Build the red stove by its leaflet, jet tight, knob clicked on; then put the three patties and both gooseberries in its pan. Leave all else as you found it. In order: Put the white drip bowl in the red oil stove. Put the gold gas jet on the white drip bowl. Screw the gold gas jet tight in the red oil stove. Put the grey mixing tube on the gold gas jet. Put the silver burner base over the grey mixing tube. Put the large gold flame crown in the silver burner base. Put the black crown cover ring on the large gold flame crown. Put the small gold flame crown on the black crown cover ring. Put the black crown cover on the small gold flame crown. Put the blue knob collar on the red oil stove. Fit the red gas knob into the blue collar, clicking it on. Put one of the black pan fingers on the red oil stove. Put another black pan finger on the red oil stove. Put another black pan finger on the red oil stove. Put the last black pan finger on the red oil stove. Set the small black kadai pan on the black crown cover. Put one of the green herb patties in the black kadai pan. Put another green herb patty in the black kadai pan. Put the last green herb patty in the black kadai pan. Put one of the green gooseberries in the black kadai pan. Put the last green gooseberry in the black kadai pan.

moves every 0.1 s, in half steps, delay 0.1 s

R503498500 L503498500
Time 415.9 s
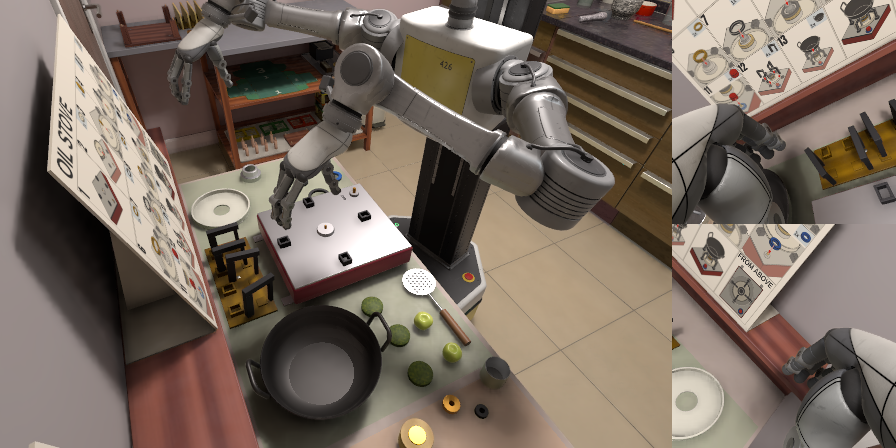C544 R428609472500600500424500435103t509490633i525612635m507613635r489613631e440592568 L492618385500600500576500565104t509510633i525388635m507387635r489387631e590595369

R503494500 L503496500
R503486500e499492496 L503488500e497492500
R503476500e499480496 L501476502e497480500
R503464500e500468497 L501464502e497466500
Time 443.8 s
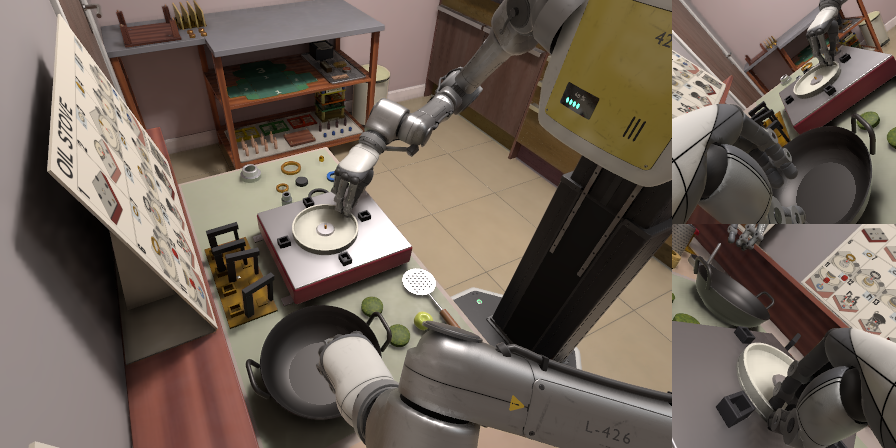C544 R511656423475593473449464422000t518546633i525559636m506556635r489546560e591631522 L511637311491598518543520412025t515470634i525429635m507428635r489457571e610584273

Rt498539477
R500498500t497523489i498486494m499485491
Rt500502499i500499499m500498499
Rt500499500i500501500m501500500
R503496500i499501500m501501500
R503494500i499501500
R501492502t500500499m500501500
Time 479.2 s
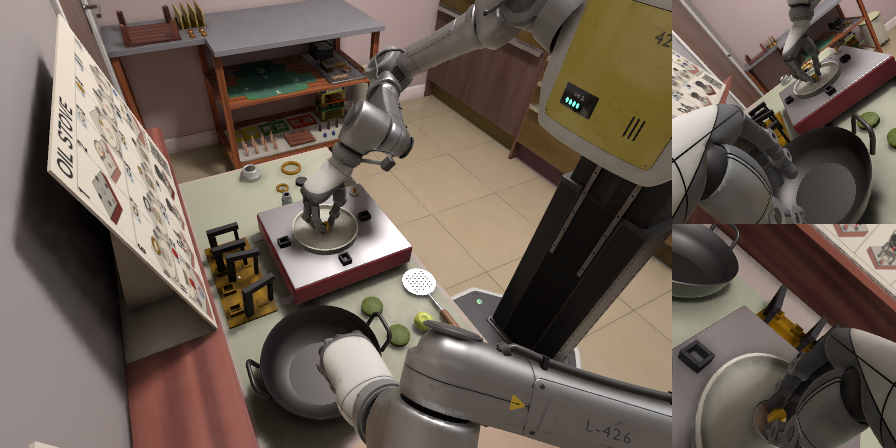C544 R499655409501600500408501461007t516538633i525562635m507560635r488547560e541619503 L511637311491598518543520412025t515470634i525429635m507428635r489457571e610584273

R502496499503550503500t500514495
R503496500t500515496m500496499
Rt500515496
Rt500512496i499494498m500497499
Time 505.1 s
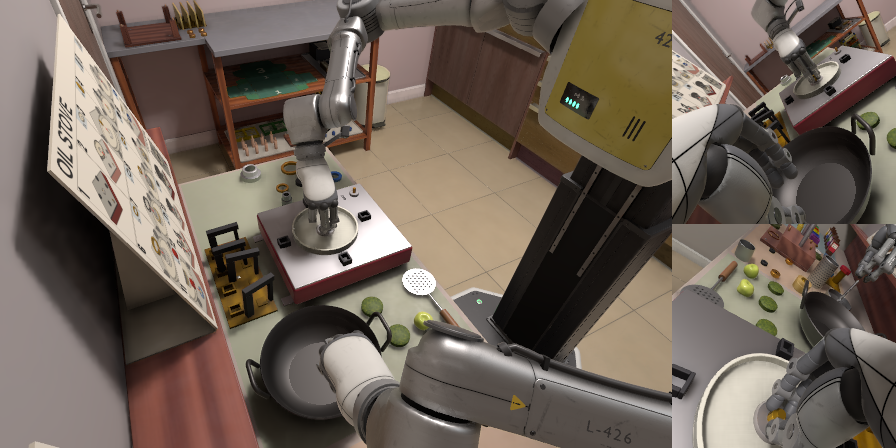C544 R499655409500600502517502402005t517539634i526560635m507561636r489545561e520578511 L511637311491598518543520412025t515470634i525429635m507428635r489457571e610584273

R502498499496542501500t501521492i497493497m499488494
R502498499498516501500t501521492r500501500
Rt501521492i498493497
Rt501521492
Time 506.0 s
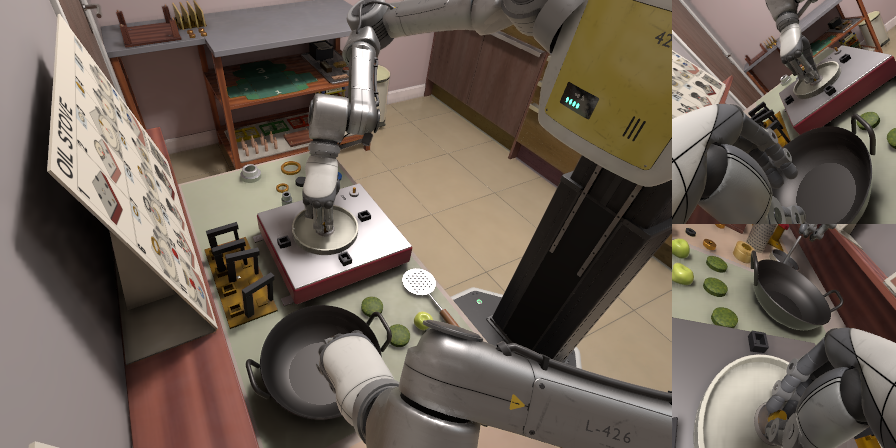C544 R499655409500600500482500402005t517538634i526559635m507562636r489547560e526585516 L511637311491598518543520412025t515470634i525429635m507428635r489457571e610584273

R502498499500584500500t502529488
R502498499501596502500t502528488i497491496
R500500500500602503500t502529487
R497500500501604502500t501527488i497494497m499482490
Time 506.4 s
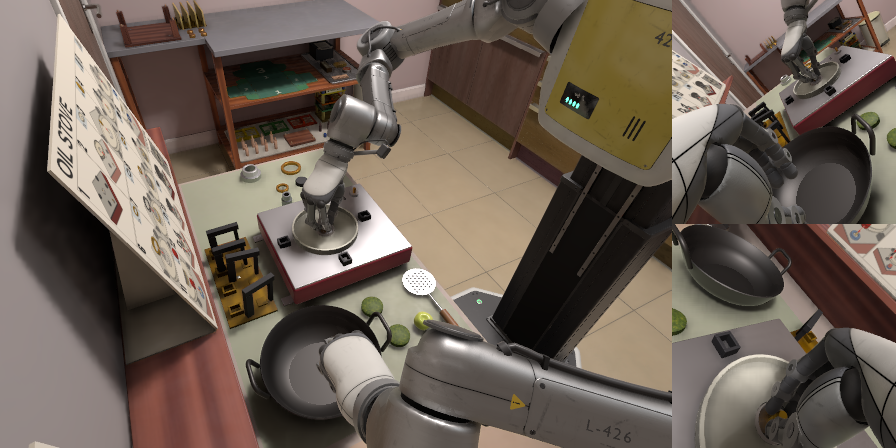C544 R499655409501600500434501425003t517540634i526556634m506562636r489547560e535602514 L511637311491598518543520412025t515470634i525429635m507428635r489457571e610584273

R496500501501594502500t501527488i498496498
R495502504504578502500t501525489i499500500m501480489e512564422
R497504505503546500500t502521491i499497499m505490495
R495504507503518500500t501515494i499500500m505492496
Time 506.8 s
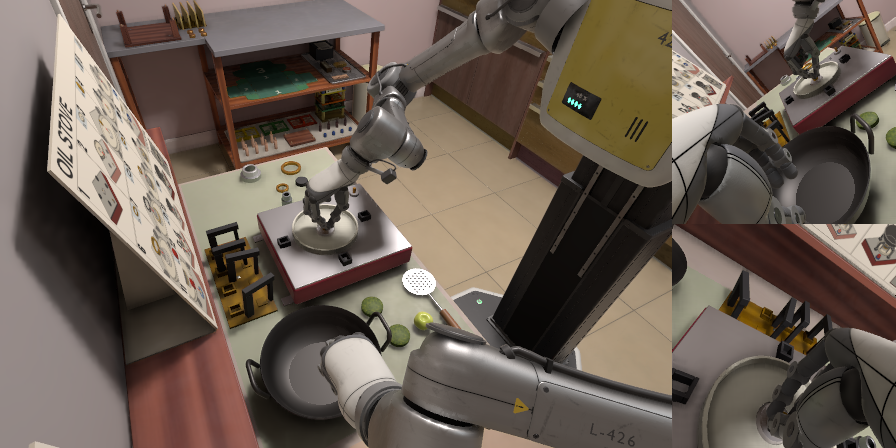C544 R500654408500600499402500482000t518544632i524552632m501559634r489547560e540621499 L511637310491598519543521412025t515470634i525429635m507428635r489457571e610584273

Rt501511496i499501500m504491496r500499501
Rt501512495i499500500m503489495r500499502
R498500501500500500500t501514495m502488495
Rt501515494i499499500m502487495
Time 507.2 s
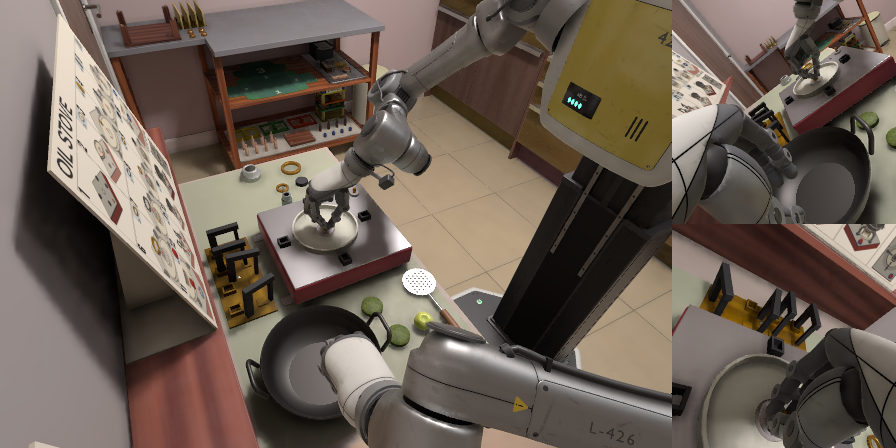C544 R500654408500600500400500491000t518544632i525552632m504563636r489546561e540623497 L511637311491598519543521412025t515470634i525429635m507428635r489457571e610584273

Rt501516494m502486494
Rt501517493i498498499m502486494
R501498502500500500500t501518492m502485493
Rt502519492i498497498r500500499
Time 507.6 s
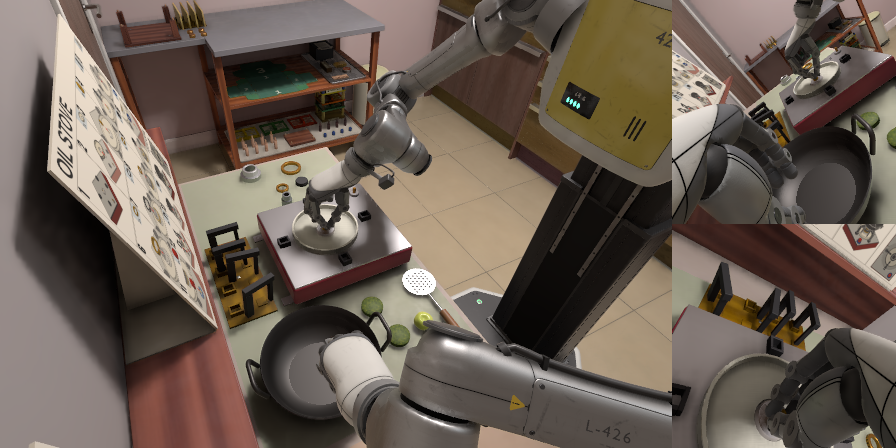C544 R500654409500600500400500491000t518545632i525553632m504564636r489546562e540623496 L511637311491598518543520412025t515470634i525429635m507428635r489457571e610584273

Rt502519491i498495498m501483492
Ri498496498
R501498502500500500500t504519491m501482492
Rt504519490r500501499
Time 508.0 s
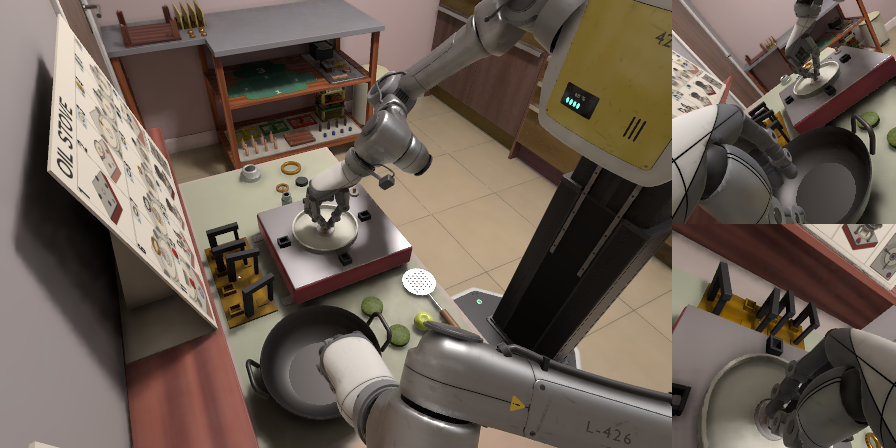C544 R500654409500600501400500492000t518546632i526554633m504564636r489546561e541623496 L511637311491598518543520412025t515470634i525429635m507428635r489457571e610584273

Rm501482491
Rt504518490i498496498
Rt504517490i499497498
R498500501t502508495i500500499m501490495
R494504502500498500500t500497500i501503501m500499500
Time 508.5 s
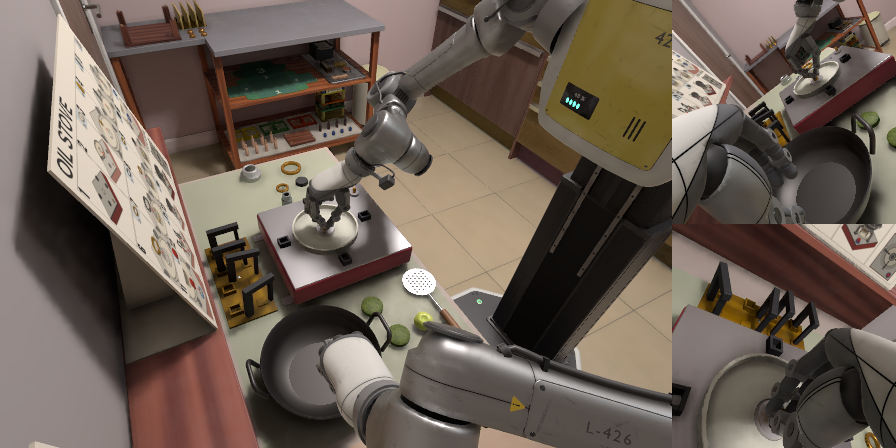C544 R500654409500600501400500492000t518547630i526555633m504563636r489547560e541623496 L511637311491598518543520412025t515470634i525429635m507428635r489457571e610584273

R493506501500496500500t499495500i502504501m500502500
R494506502m500503501
R497506503i501504501m500504501
hold
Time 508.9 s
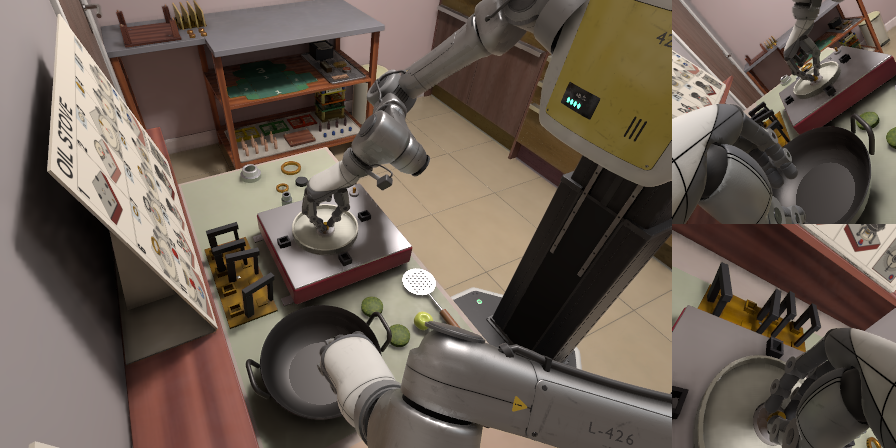C544 R499654408500600501400500490004t517541631i528558633m504565636r489547560e540622496 L511637311491598519543520412025t515470634i525429635m507428635r489457571e610584273

Rt500498501i500503500m500505500
Rt498491503i500510502m501507500r500498505
R501500504t497485504i500514502m502509499r501497507
R503490503t496480503i499516502m502510499r501497507
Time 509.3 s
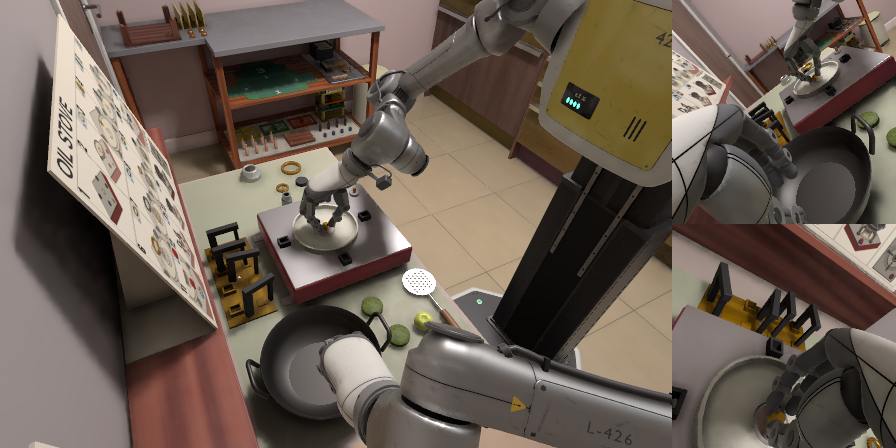C544 R499654409500600501400500490016t516535632i528565634m505571636r489545563e540623496 L511637311491598518543520412025t515470634i525429635m507428635r489457571e610584273

R500476506500496500500t498488501m501506499r500499506
R493462514500492500500t499496500i499506500
R479464531500486500500i499502500
R463482552500476500500t500502500r500500501
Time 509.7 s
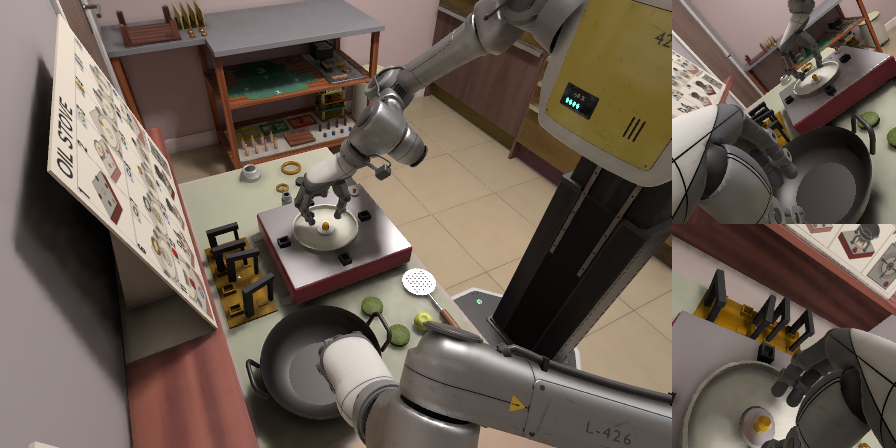C544 R497649411500600501401500486041t514521634i527578636m506578635r489544570e539620498 L511637311491598518543520412025t515470634i525429635m507428635r489457571e610584273

R453498569499468498500e504432594
R448504575499464498500m501500500e509424597
R447510577498464501500e511424587
R447514574498464501500e514428575
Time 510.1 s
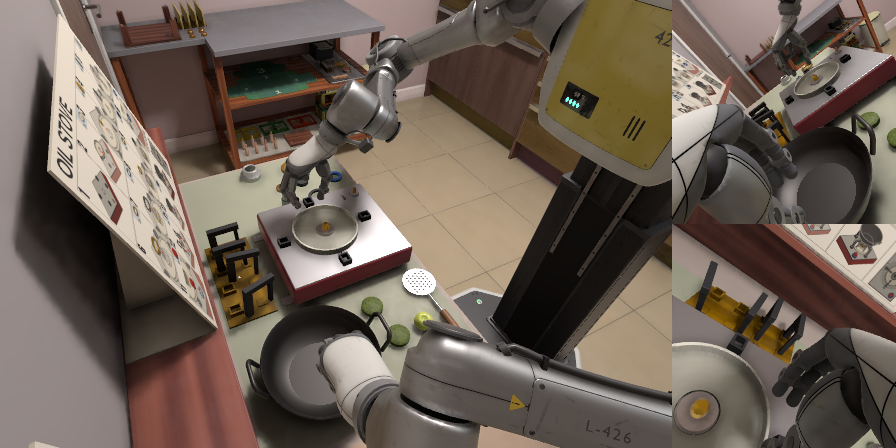C544 R486649427500600501408501461040t514523634i526579636m507578635r489544571e541604520 L511637311491598518543520412025t515470634i525429635m507428635r489457571e610584273

R447518574498464501500
R447524574498464501500
R453526566500470500500
R466518547500478500500
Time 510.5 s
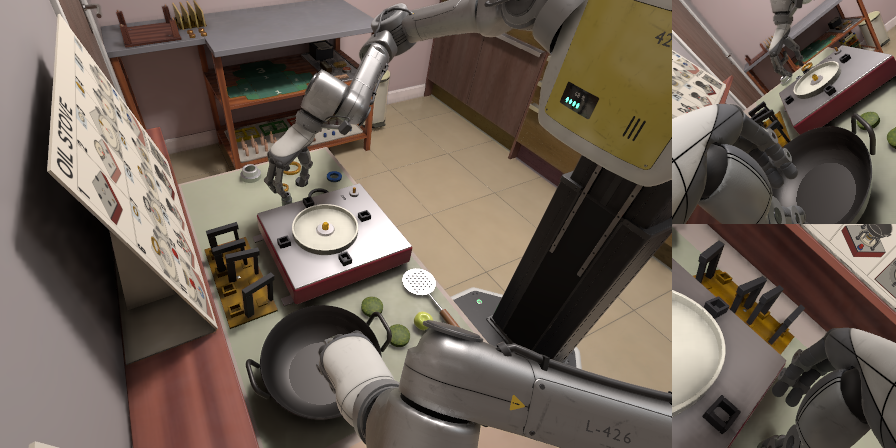C544 R476654440500600501419500441039t514523634i526579636m507578635r489544571e543592529 L511637311491598518543520412025t515470634i525429635m507428635r489457571e610584273

R481510527498488501500
R495502512
hold
hold
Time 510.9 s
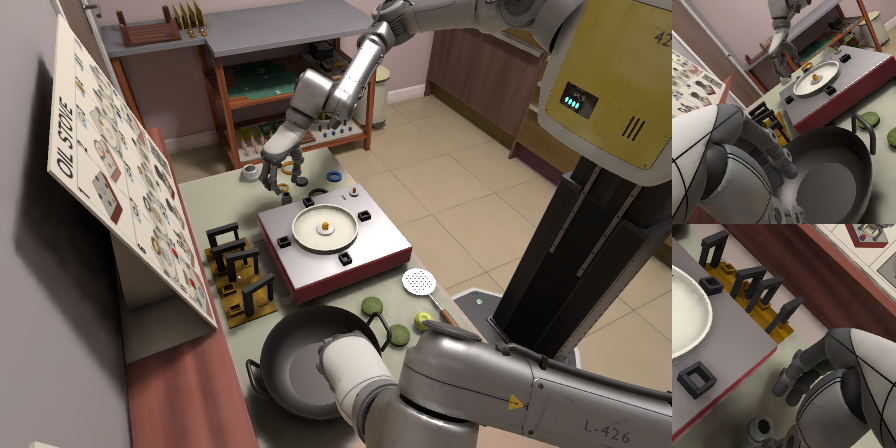C544 R473656445500600500424500435039t514523634i526579636m507578635r489544571e543587532 L511637311491598518543520412025t515470634i525429635m507428635r489457571e610584273

R502498499
R502508499500498500500
R502528499
R502544499
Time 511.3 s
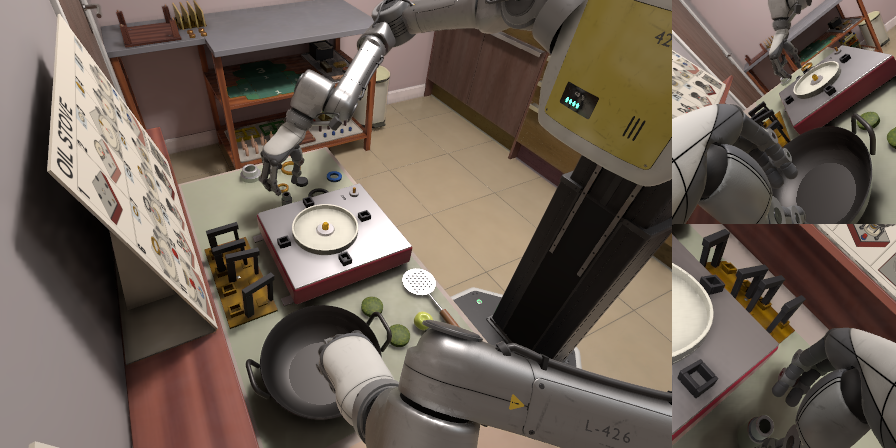C544 R473657445500600500425500434039t514523634i526579636m507578635r489544571e543587532 L511637311491598518543520412025t515470634i525429635m507428635r489457571e610584273

R502550499
R503544500
R503532500
R503518500
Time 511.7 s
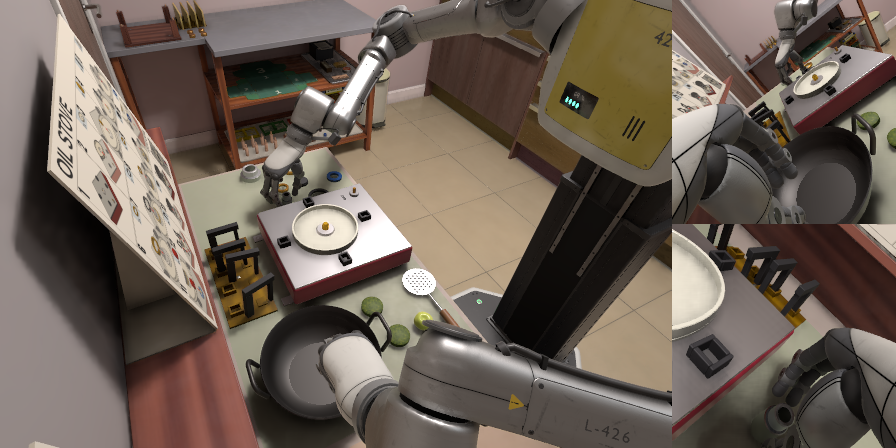C544 R473667445500600500425500434039t514523634i526579636m507578635r489544571e544594530 L511637311491598518543520412025t515470634i525429635m507428635r489457571e610584273

hold
hold
hold
Rt501504500i500496500m500497500
Rt501506500i500494500m500495500
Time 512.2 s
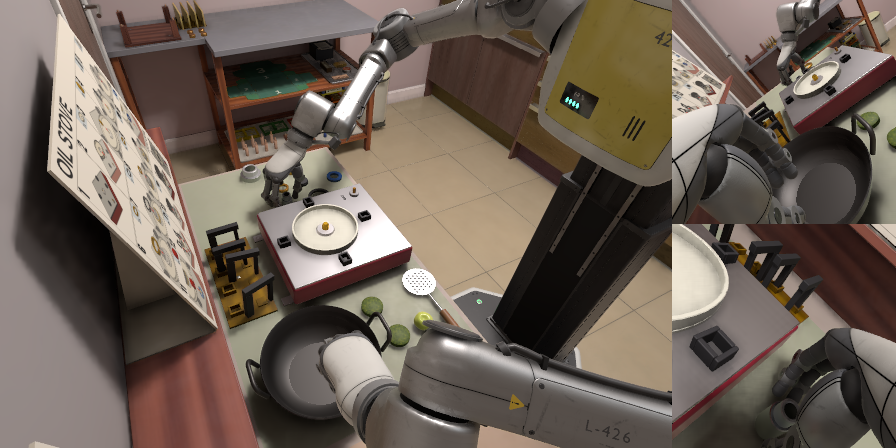C544 R473669445500600500425500434039t514523634i526579636m507578635r489544571e544595529 L511637311491598518543520412025t515470634i525429635m507428635r489457571e610584273

Ri500494500m500495500
Rt501505500i500494500m500495500
Rt501504500i500494500m500495500
Rt501504500i500494500m500495500
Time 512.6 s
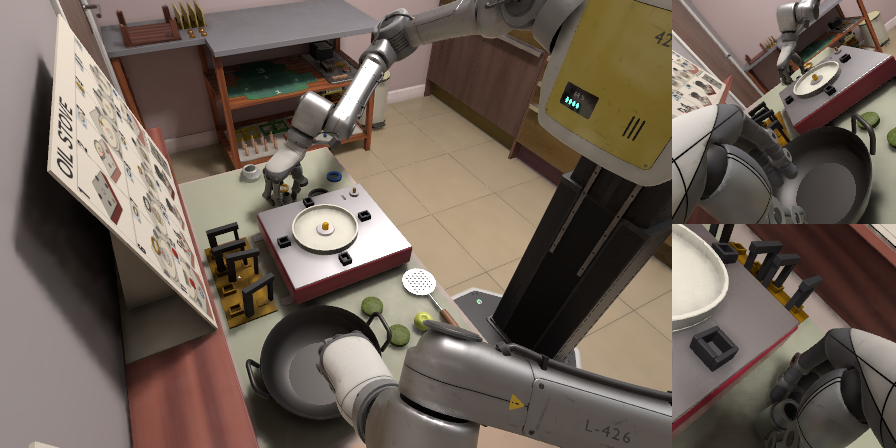C544 R473669445500600500425500434026t515529634i526571636m507572635r489544571e544595529 L511637311491598518543520412025t515470634i525429635m507428635r489457571e610584273

Rt501504500i500493500m500495500
Rt500499500i499499500m500498500
Rt501509497i499496498m499497498
Rt502518495i498493497m499494497r500500497
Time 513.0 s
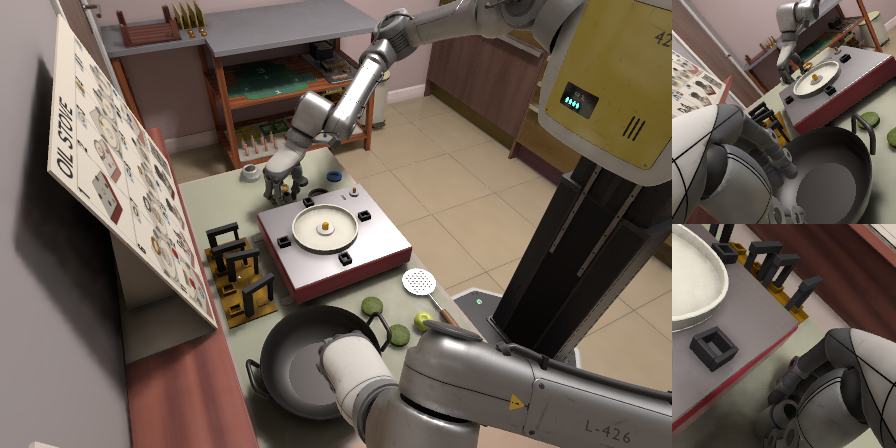C544 R473669445500600500425500434022t515529635i526568636m507568636r489544571e544595529 L511637311491598518543520412025t515470634i525429635m507428635r489457571e610584273

Rt502524492i498489496m499491496
Rt502522493i498488496r500500497
Rt502521493r500500497
Rt501520493r500500497
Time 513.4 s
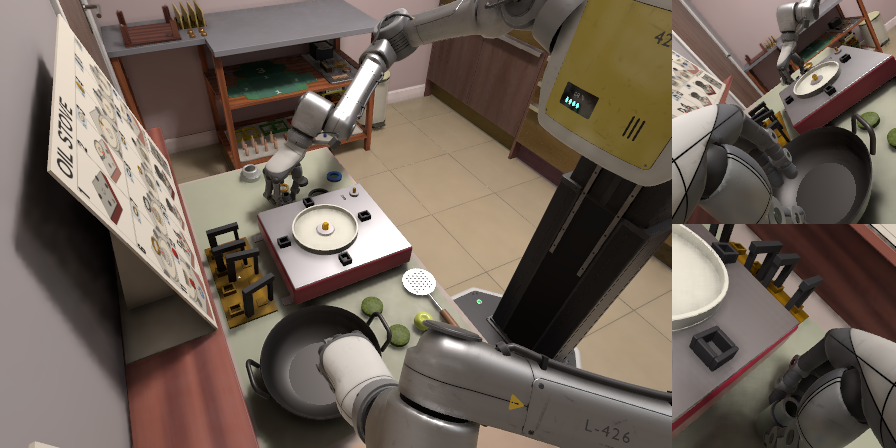C544 R473669445500600500425500434019t516533634i526568636m506568635r489544568e544595529 L511637311491598518543520412025t515470634i525429635m507428635r489457571e610584273

Rt501520493r500500497
Rt501520493r500501497
Rt501520494r500501497
R504494499t501520494r500501497
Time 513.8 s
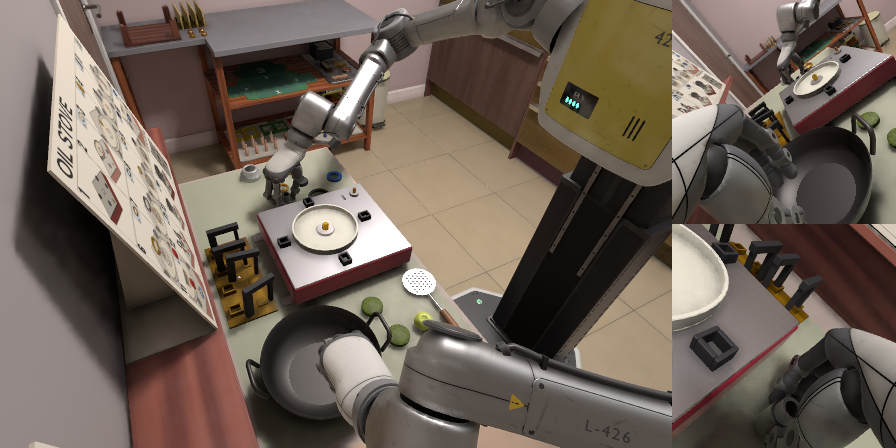C544 R473669445500600500425500434019t516533634i526568636m506568635r489544564e544595529 L511637311491598518543520412025t515470634i525429635m507428635r489457571e610584273

R503484497t501520494
R506466492t501520493r500501498
R516440481t501520493
R527422470t501520493r500502499
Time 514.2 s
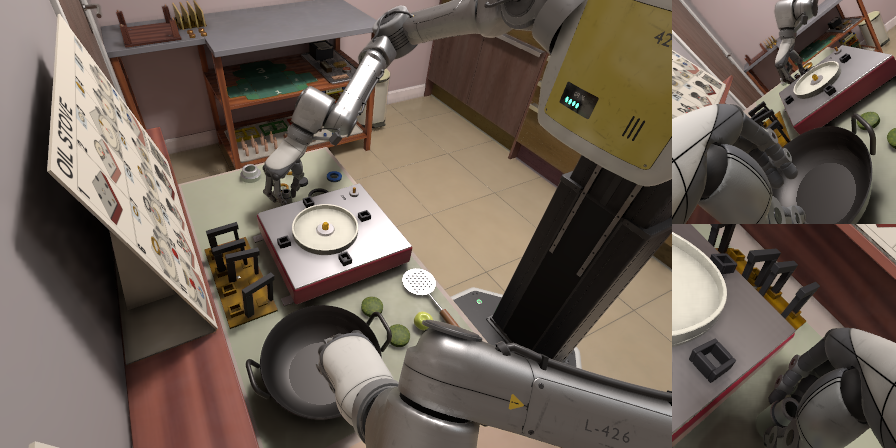C544 R473664444500600500425500434019t516533634i526567636m506568635r489545561e544594530 L511637311491598518543520412025t515470634i525429635m507428635r489457571e610584273

R535416457t500520493
R541422447t500520494
R549442434t500520494
R559462424t500520494e473524462
